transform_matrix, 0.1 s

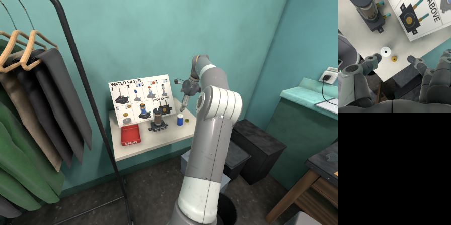R 536 -475 154, 31 8 -95, 61 -78 13, 70, tips 0 -48 176, 30 123 159, 0 46 178, -30 122 160. Base. Head -41 33. Camera 7 98 600, 63 -54 -55, -65 -76 0
matrix: 0.734 0.605 0.308 0.536 0.615 -0.785 0.076 -0.475 0.288 0.133 -0.948 0.154; gripper: 0.070; thumb: 0.000 -0.048 0.176; index: 0.030 0.123 0.159; middle: 0.000 0.046 0.178; ring: -0.030 0.122 0.160
base: 0.000 0.000 0.000
head: -0.709 0.585

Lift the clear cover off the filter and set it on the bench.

matrix: 0.784 0.488 0.384 0.545 0.502 -0.862 0.071 -0.452 0.366 0.137 -0.921 0.175; gripper: 0.072; thumb: 0.000 -0.049 0.176; index: 0.030 0.125 0.156; middle: 0.000 0.047 0.178; ring: -0.030 0.125 0.157
head: -0.707 0.584
